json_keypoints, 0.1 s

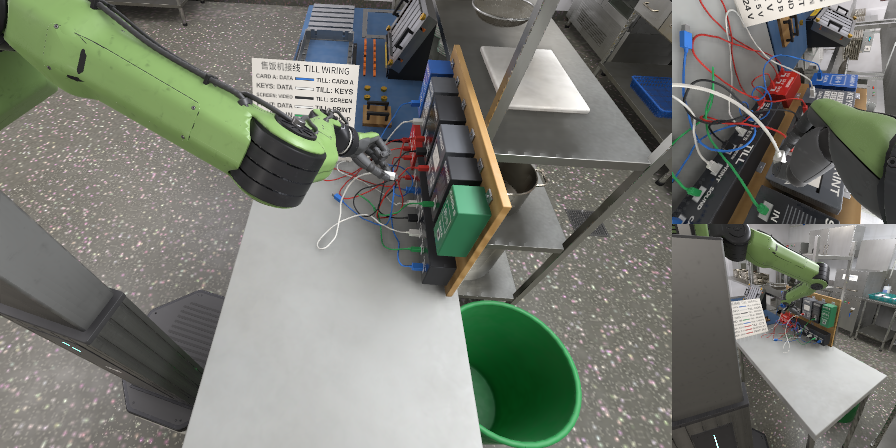R 366 -592 1056, -6 -77 -63, 99 5 -16, 3, tips 15 35 124, 16 61 125, 6 45 63, -10 43 56. Base. Camera -241 -636 1628, 59 16 -79, 29 -96 2
{"arm": {"points": [373.2, -499.5, 1131.8, 354.2, -592.5, 1057.5, 376.9, -591.4, 1053.9], "thumb": [15.0, 34.9, 124.0], "index": [15.9, 60.6, 125.2], "middle": [6.4, 45.3, 62.9], "ring": [-9.9, 43.5, 55.5]}, "base": [0.0, 0.0, 0.000]}

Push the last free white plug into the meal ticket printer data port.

{"arm": {"points": [385.7, -534.7, 1129.6, 380.7, -626.4, 1051.7, 400.4, -623.8, 1049.9], "thumb": [18.1, 59.3, 114.0], "index": [20.3, 35.4, 114.2], "middle": [6.4, 45.4, 63.0]}, "base": [0.2, 0.0, 0.000]}
